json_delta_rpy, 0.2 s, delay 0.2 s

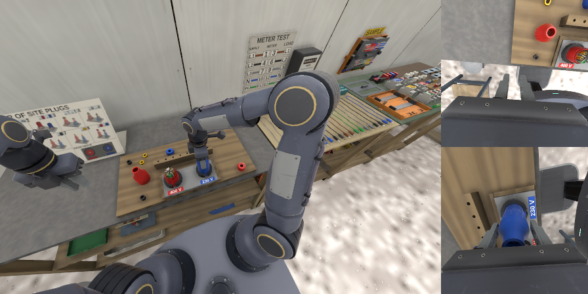R 407 -70 136, 0 0 -100, -100 9 0, 63. L 367 318 249, 1 0 -100, 1 -100 0, 21. Base. Camera 43 -25 678, 58 -21 -78, -34 -94 0

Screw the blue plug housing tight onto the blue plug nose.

{"right": {"position": {"x": -0.7, "y": 0.1, "z": -0.2}, "rotation": {"roll": 0.0, "pitch": 0.0, "yaw": 21.9}}}
